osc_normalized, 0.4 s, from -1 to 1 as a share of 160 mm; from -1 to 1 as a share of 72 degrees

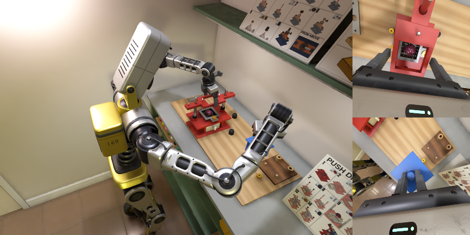R 498 -321 315, 15 27 -95, 86 -50 -1, 21. L 526 114 221, 21 0 -98, 1 -100 0, 104. Base. Camera -76 -742 987, 30 68 -66, 91 -41 0

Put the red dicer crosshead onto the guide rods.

[0.008, 0.122, 0.004, 0.000, 0.000, 0.000, 0.79, 0.002, 0.003, 0.112, 0.000, 0.000, 0.000, -0.89, 0.000, 0.000, 0.000]
